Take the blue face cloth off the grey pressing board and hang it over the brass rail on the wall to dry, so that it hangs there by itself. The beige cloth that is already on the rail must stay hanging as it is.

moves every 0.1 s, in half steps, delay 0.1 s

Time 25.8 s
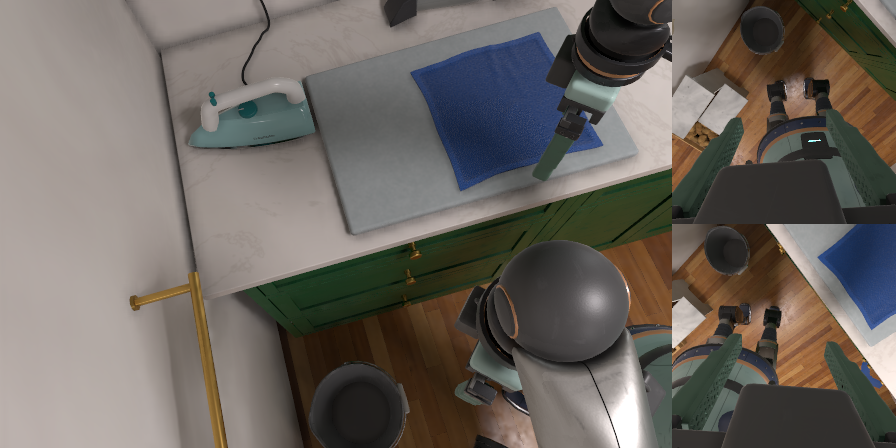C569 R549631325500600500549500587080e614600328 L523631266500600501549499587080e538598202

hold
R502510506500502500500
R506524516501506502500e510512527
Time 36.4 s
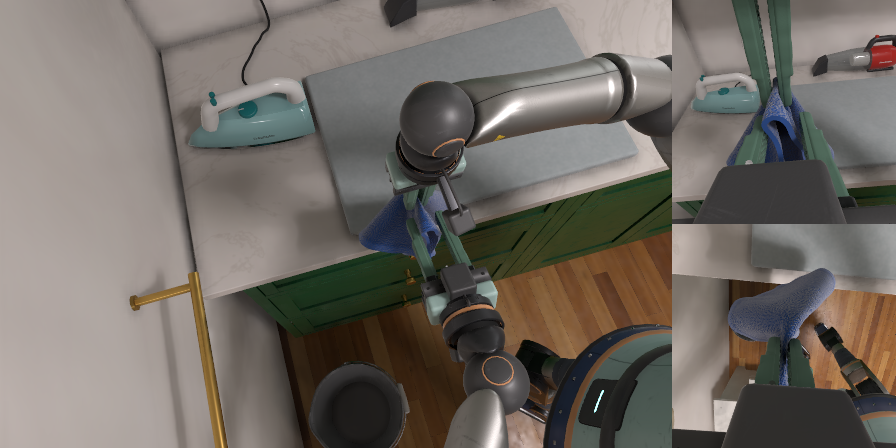C569 R510659320498600509596500527007e576623334 L511660314475531592596500527024e503627194

L500500500500500500490
L500500500500500500491
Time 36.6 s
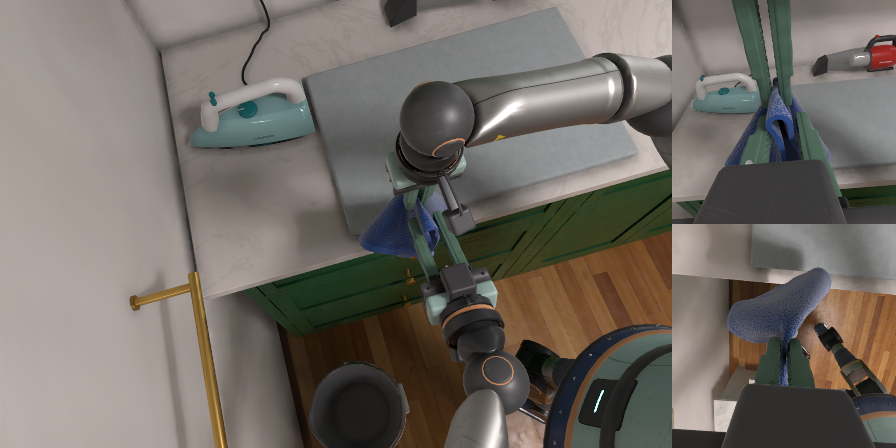C569 R510659320498600509596500527007e576623334 L511660314475531592596500527018e503627194

L500500500500500500493
L503500501500500500495
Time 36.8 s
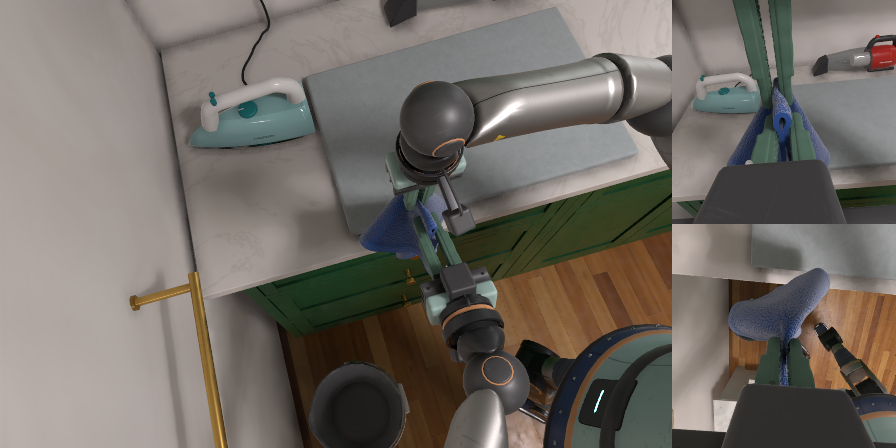C569 R510659320498600509596500527007e576623334 L511660314474531592596500527009e503627194

L503500501
hold
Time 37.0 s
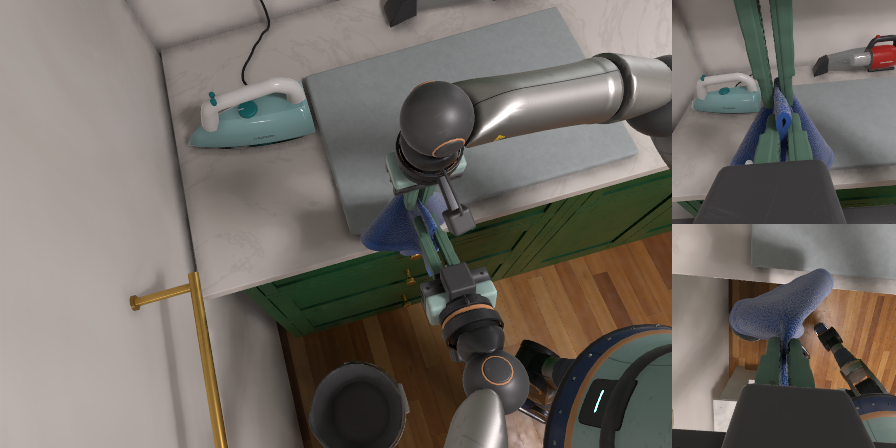C569 R510659320498600509596500527007e576623334 L511660314474531592596500527006e503627195

hold
hold
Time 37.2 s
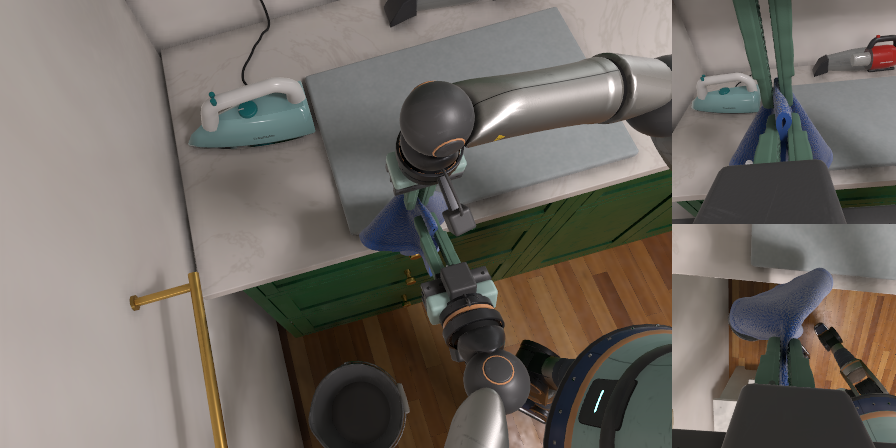C569 R510659320498600509596500527007e576623334 L511660314474531592596500527006e503627195

hold
R500500500500502500517
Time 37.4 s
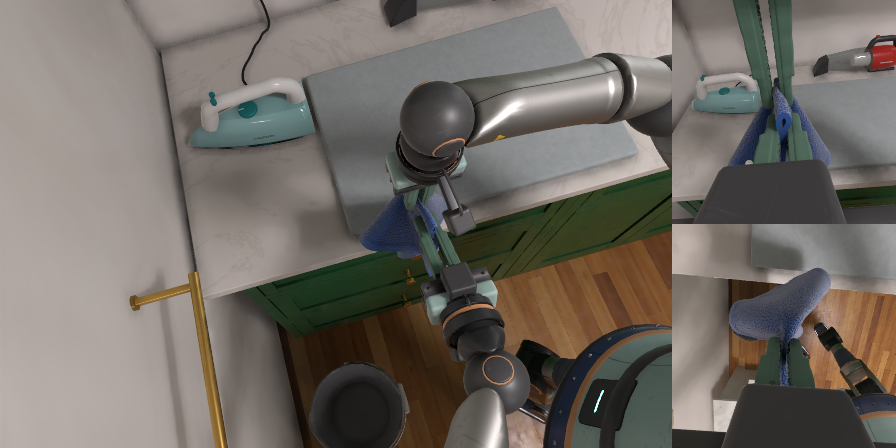C569 R510659320498600509596500527007e576623334 L511660314474531592596500527006e503627195

hold
hold
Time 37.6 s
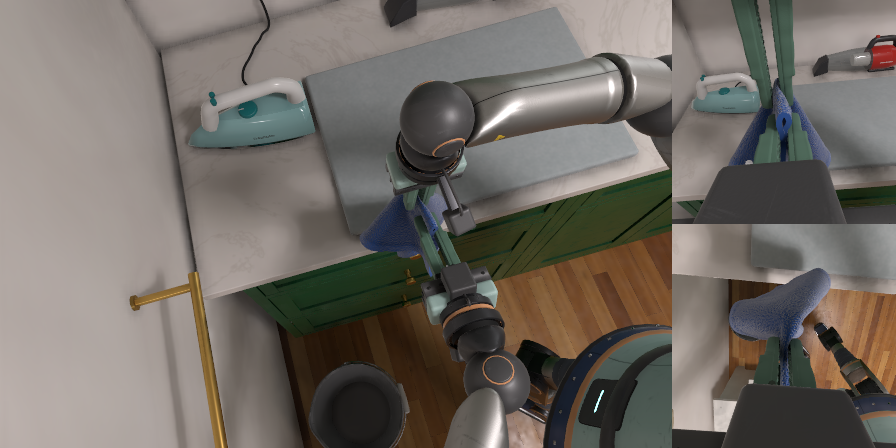C569 R510659320498600509596500527013e576623334 L511660315474531592596500527006e503627195

hold
R498500501 L496498498
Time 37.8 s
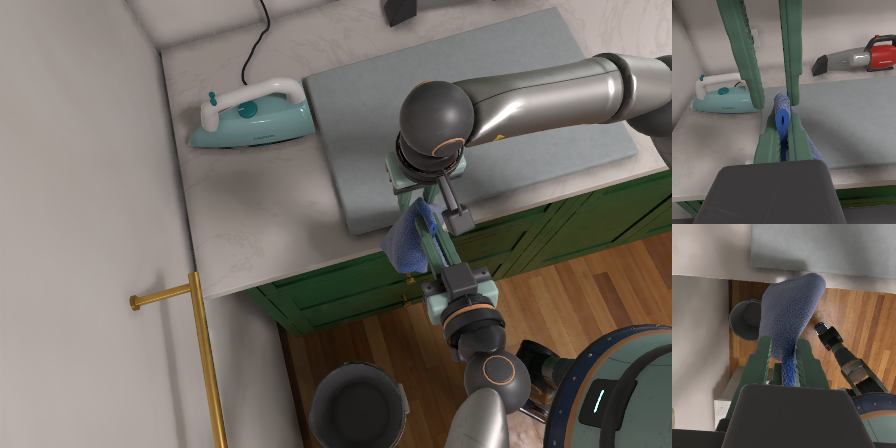C569 R510659320498600509596500526024e576623333 L512660315475531592596500527006e503627195

R497486507 L491492489501496502500
R498472516500500500540 L483482475501492502500e511484476
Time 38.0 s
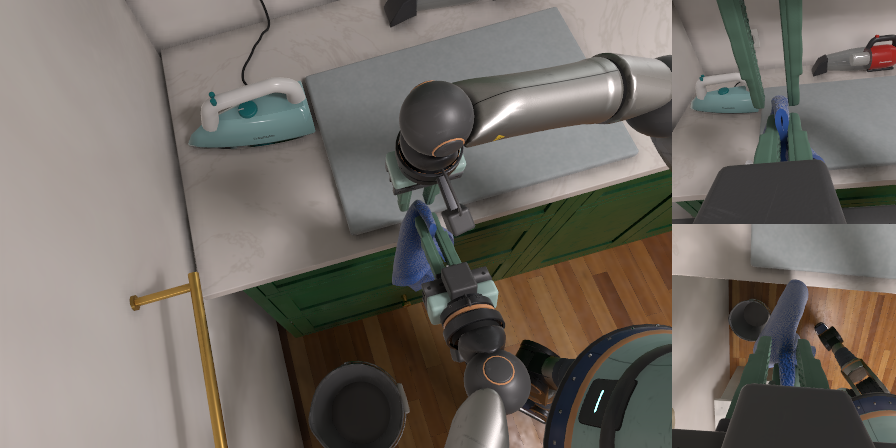C569 R510659320498600509596500526024e576623333 L511660314474531592596500527006e503627194

R509460535500500500540 L473468456501486502500
R522456555500500500540e524482503 L460458440501480502500
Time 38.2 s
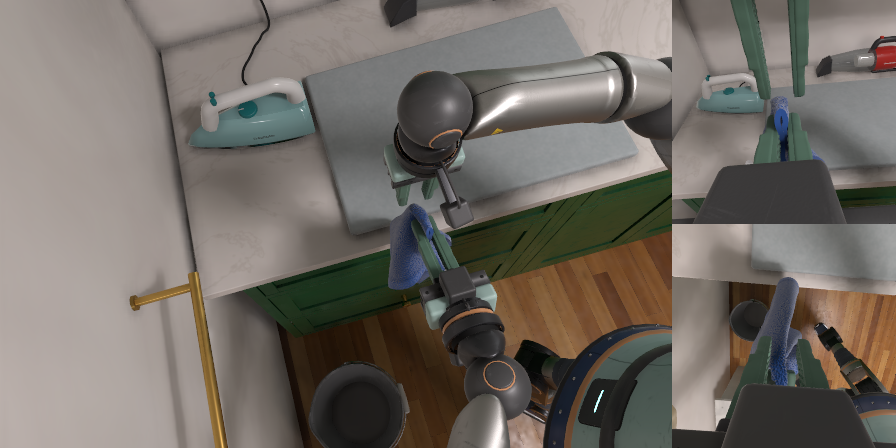C569 R510656321498600509596500526027e576622332 L510658312472530591595500530006e504626192

R542472571500500500540e549480527 L451448434501474502500
R559494578500500500535e564488553 L447438432501472502500
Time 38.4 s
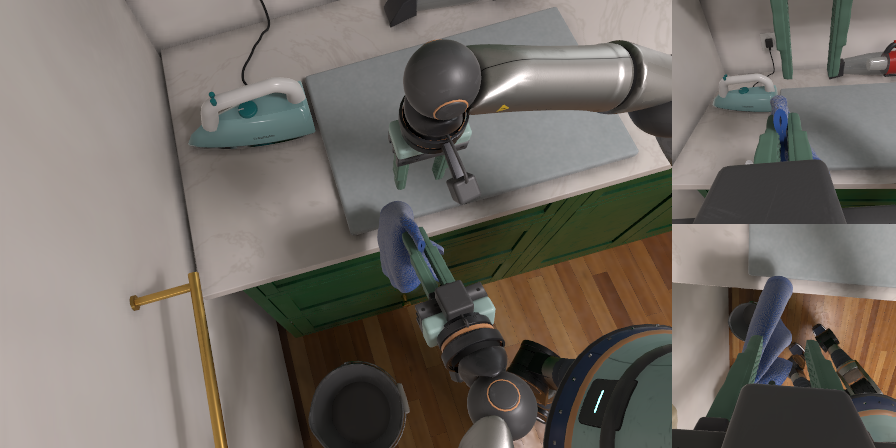C569 R512651327498600508596500526045e578620333 L505654305465530589593500536006e506623186

R566506578e570496559 L446428440501470502500
R562508572e569496546 L444422448502468503500
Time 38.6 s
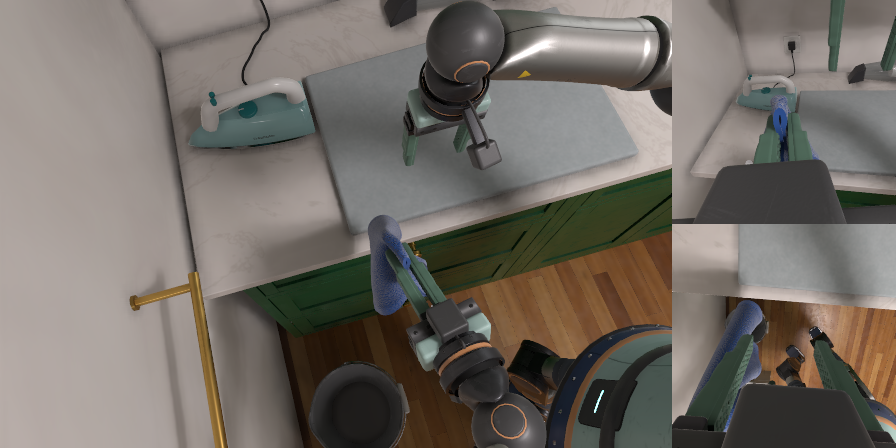C569 R518650336498600508596500526063e585619338 L500647297456529585589501546006e510621179

R548506554e553498532 L441416455502466503500
R533504538 L442412459502466503500
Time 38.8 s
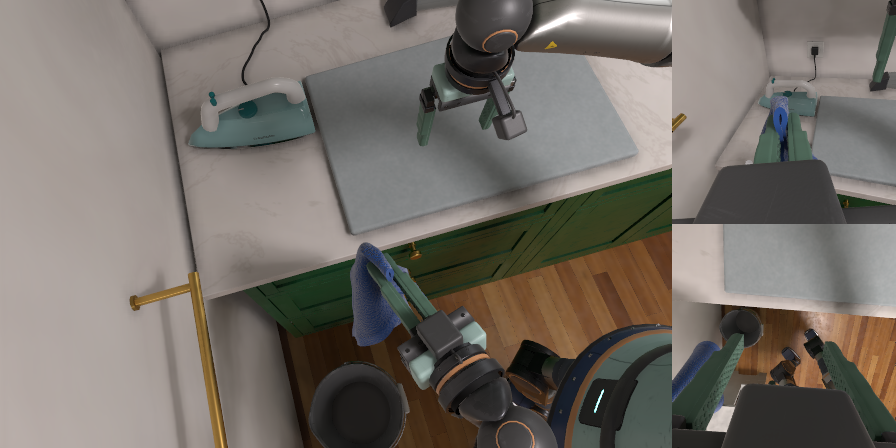C569 R525651344498600508596500526080e592618344 L494639292446528580583501556006e514618175

R516502521 L444408465502466503500
R504500507 L446408469502466503500
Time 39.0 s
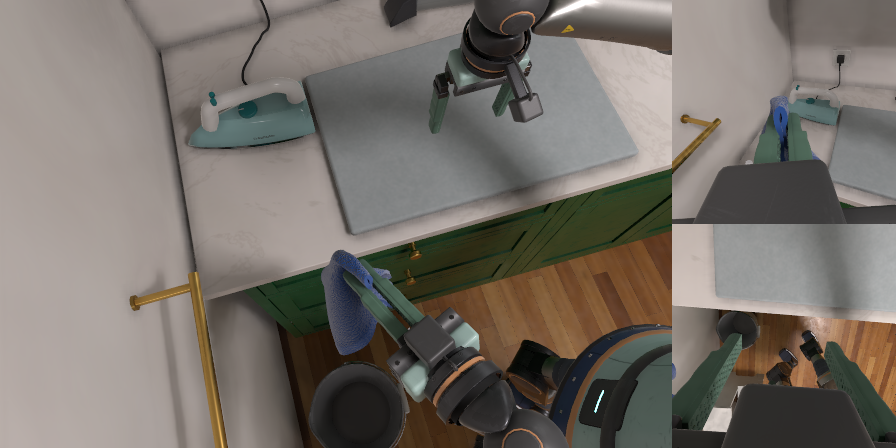C569 R529652348497600508596500526080e596618346 L488629287436527572575501566006e517615174

L446408469503466505500e510480527
L446408469503466505500
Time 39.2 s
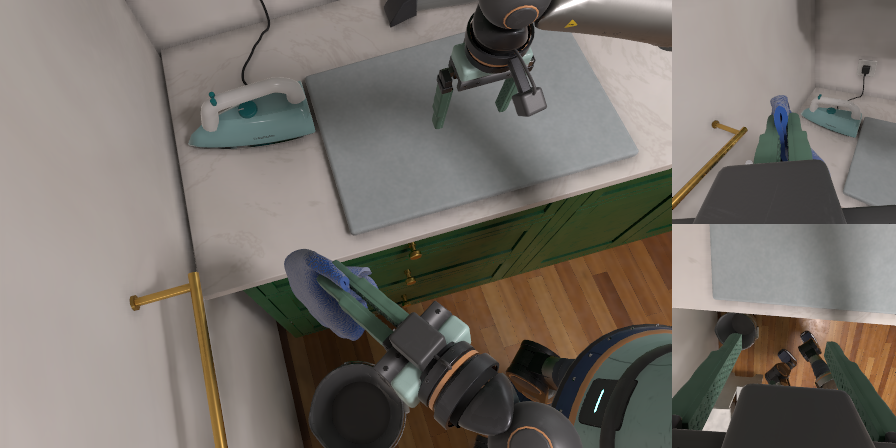C569 R529652349498600508596500526080e597619347 L482619283428526564566501575006e520612175

L444408470502466503500
L450408471502468503500
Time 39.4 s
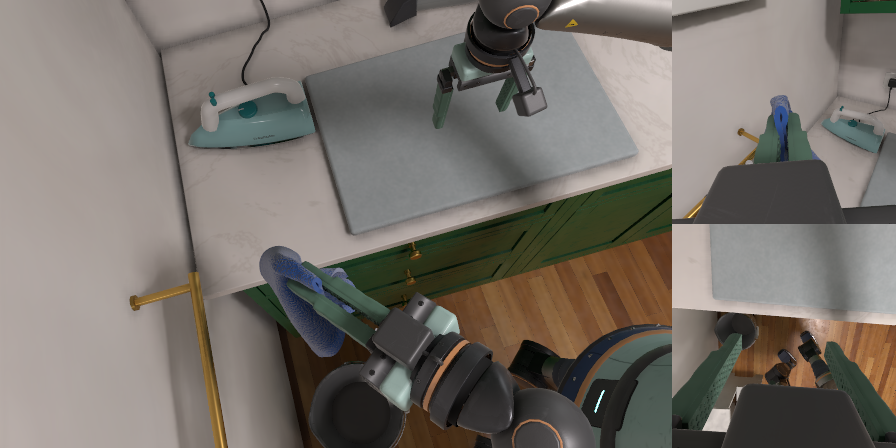C569 R529652349498600508596500526080e597618347 L476609280420524554556501583006e521610178

L446412469503468505500
L437422467503470505500
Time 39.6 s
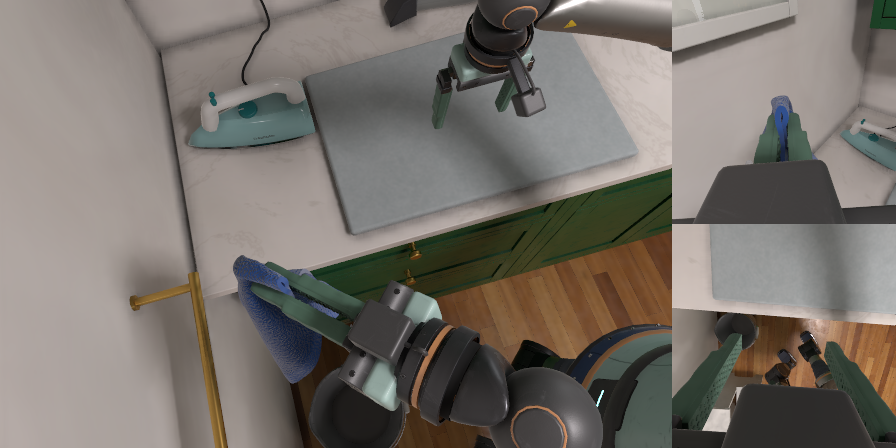C569 R529652349498600508596500526080e597618347 L470599277414524545546501589006e523607183

R500500500 L429436468502476503500
L422450470502482503500
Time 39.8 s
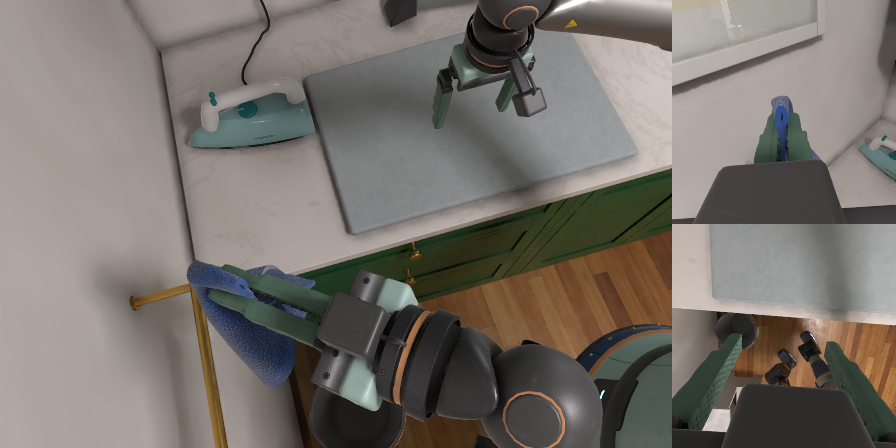C569 R529652349498600509596500526080e597618347 L465592274410522537538501592006e525605187

L418468470502488503500
L417482473501494502500
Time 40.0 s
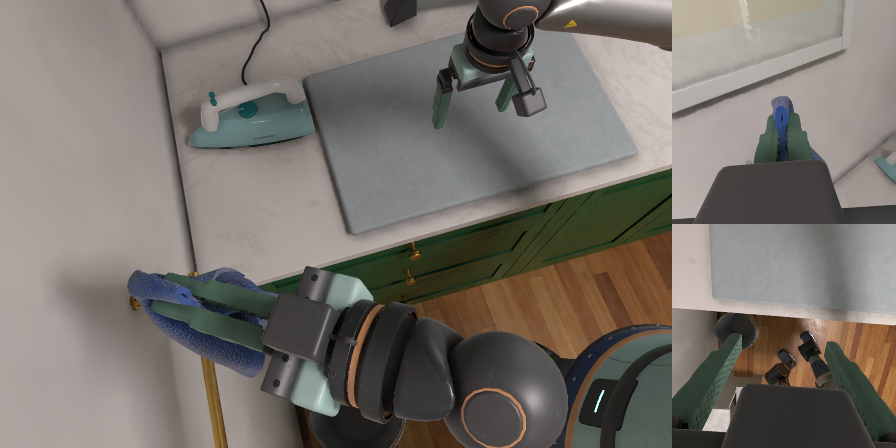C569 R529652349498600508596500526080e597618347 L455585269407522528529501596006e524605191

L414494475
L418508478500498500500
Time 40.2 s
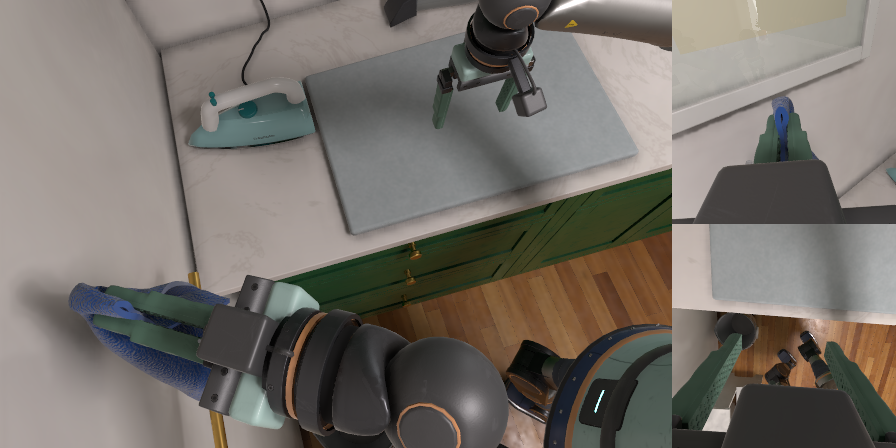C569 R529652349498600508596500526080e597618347 L446583266406521526527500596006e522606193

L437534482501496497500
L461562488499494496500
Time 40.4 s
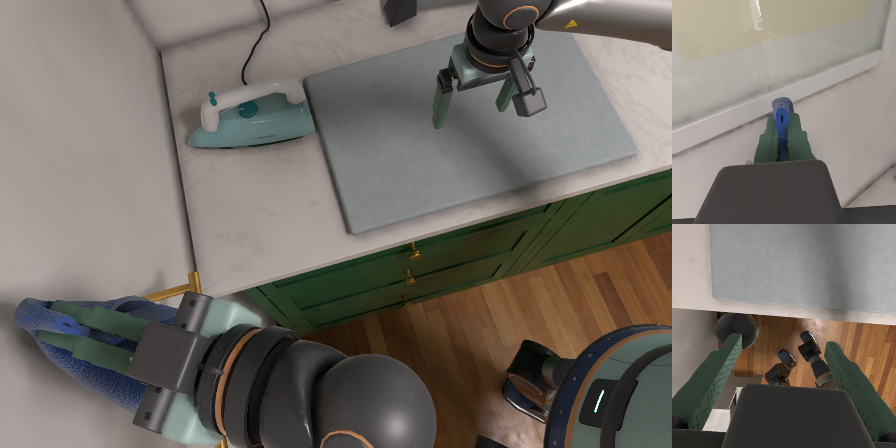C569 R529652349498600508596500526080e597618347 L437583264406522526526500596006e519609195

L481580493498494494500
L493588497499494491500e490512481
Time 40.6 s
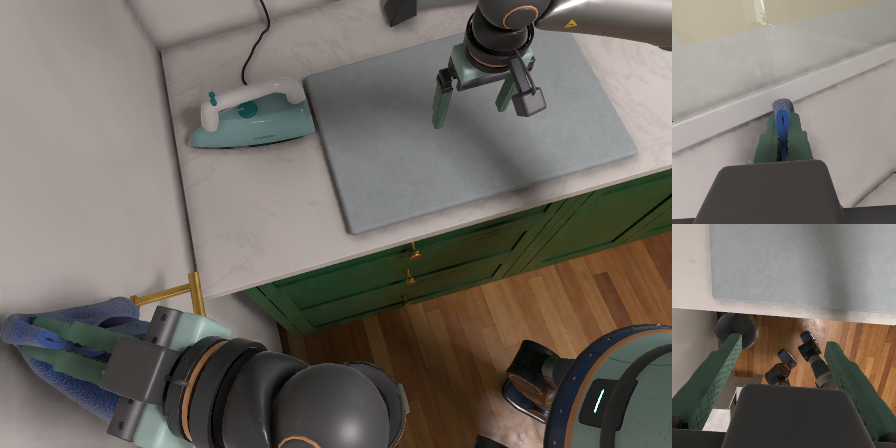C569 R529652349498600508596500526080e597618347 L432590262406523524524500597006e517611193

L499590498498492489500
L502588499498492489500
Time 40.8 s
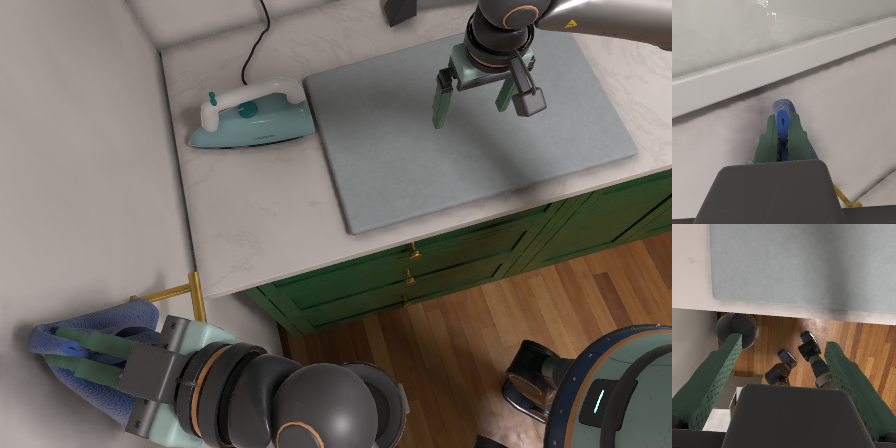C569 R529652349498600508596500526080e597619347 L431597262406525522523500597006e515612191

L500590500499492491500
L499590498499492491500
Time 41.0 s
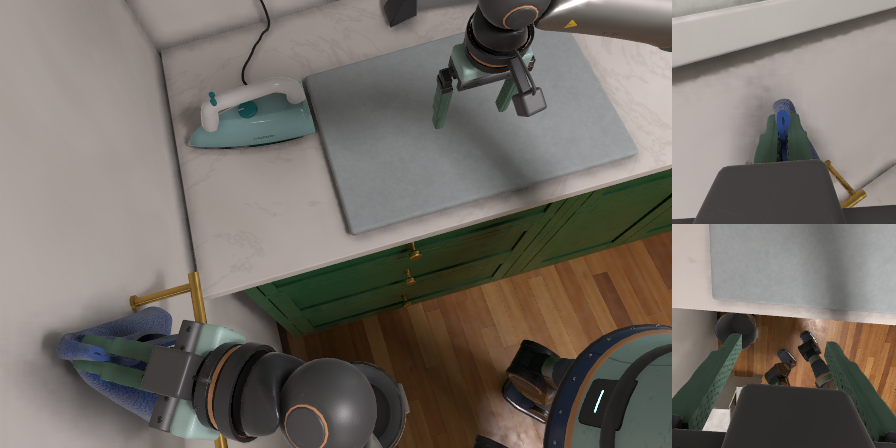C569 R529652349498600508596500526080e597619347 L431607262406529519520500598006e514614190

L499590498498494489500
L500588500498494489500
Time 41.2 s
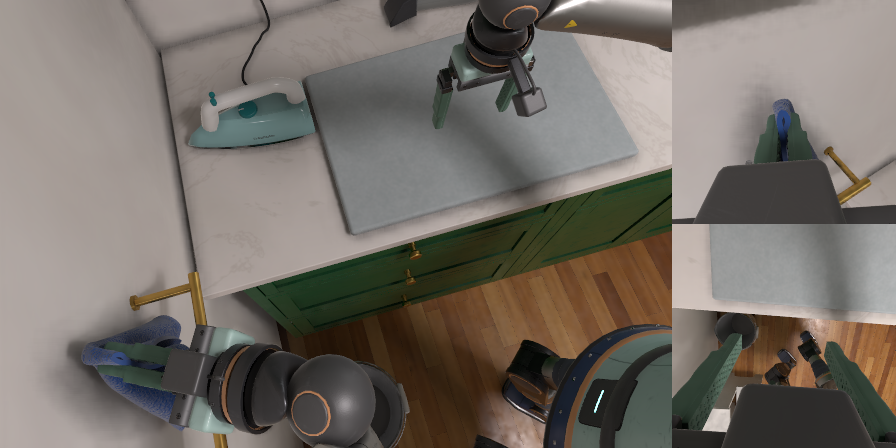C569 R529652349498600508596500526080e597619347 L431620262407533516516500599006e512616189

L506588501499492491500
L512584504499492491500
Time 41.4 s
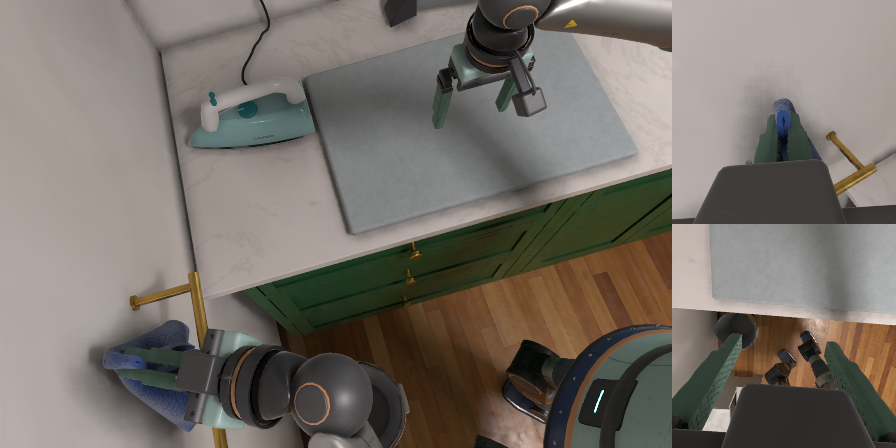C569 R529652349498600508596500526080e597619347 L431629262408537513514500599006e510618189

L533562510e499500506
L555540514498498497500
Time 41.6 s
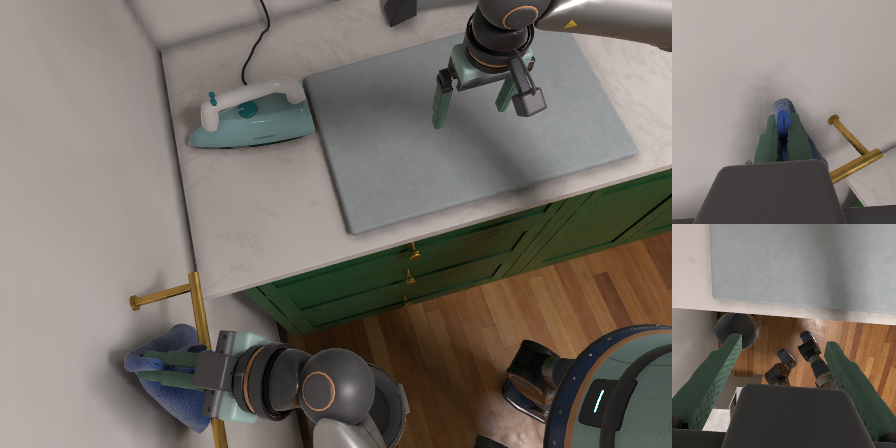C569 R529652349498600508596500526080e597619347 L432639262409539511511500599006e509619189

L569522517
L571516520
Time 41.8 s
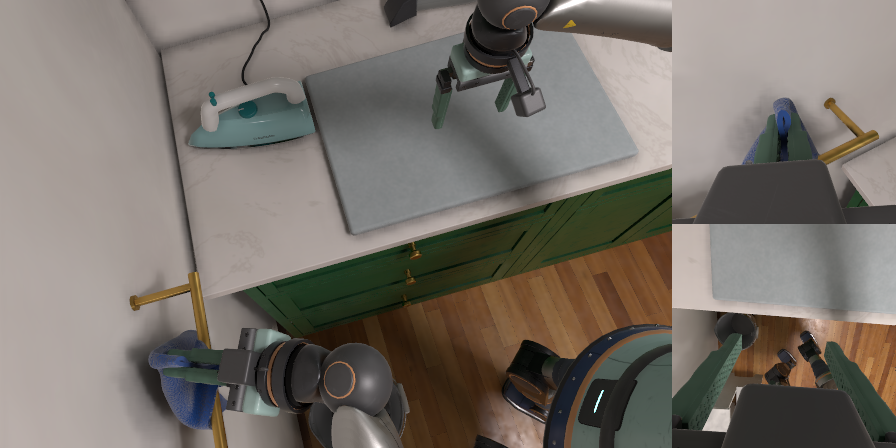C569 R529652349498600508596500526080e597619347 L438643264409540510511500599006e509618190

L568518520501500502500
L564526517501500504500
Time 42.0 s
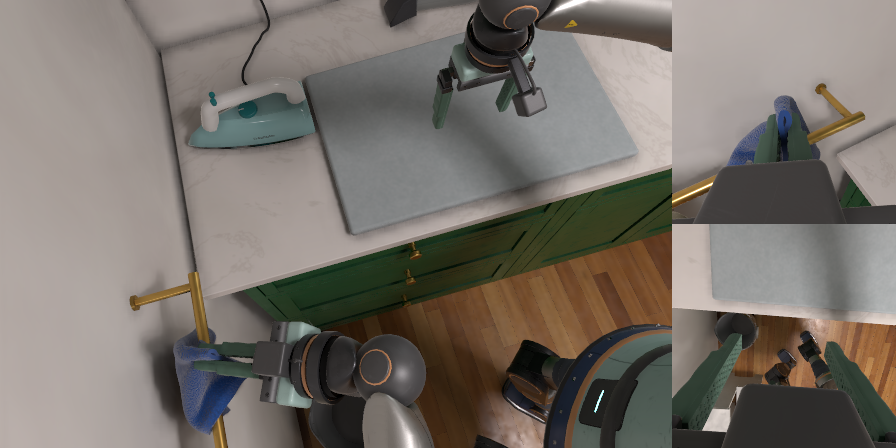C569 R529652349498600508596500526080e597619347 L446645266409541510511500599006e511617191

L560536515502500506500
L553546515500500507500
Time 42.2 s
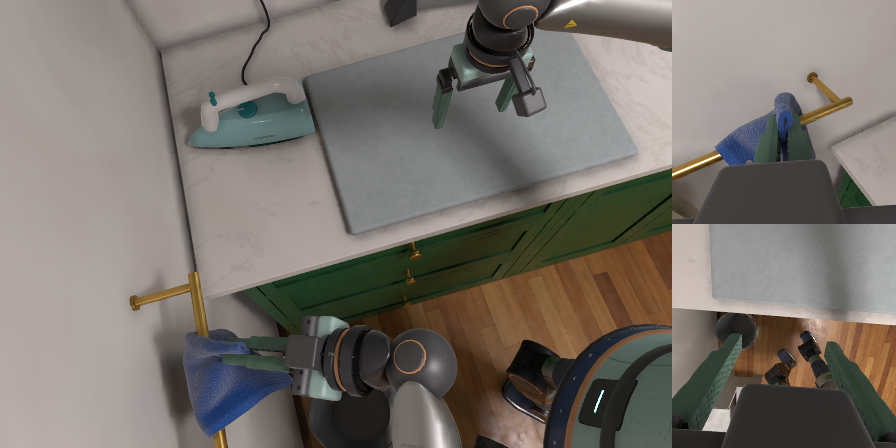C569 R529652349498600508596500526080e597619347 L453648268408539510511500599006e512616192

L541556511501500509500
L530562509502500511500
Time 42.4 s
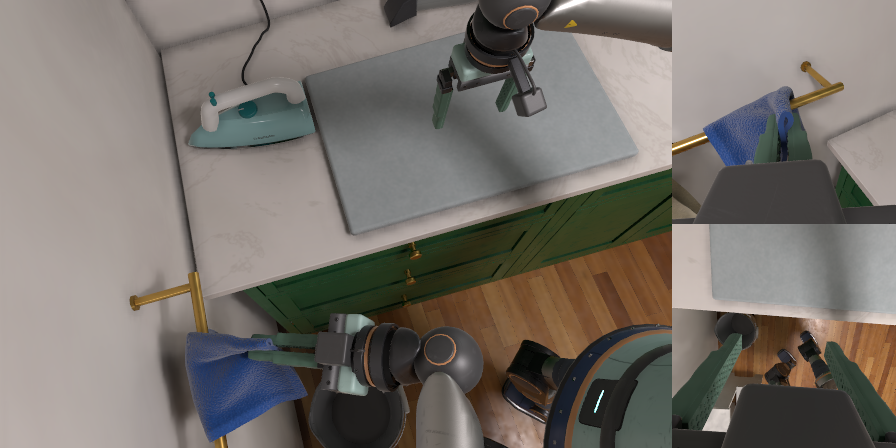C569 R529652349498600508596500526080e597619347 L459653270407536510511500599006e512616195

L517562503502498513500
L506562501502498513500e489516538
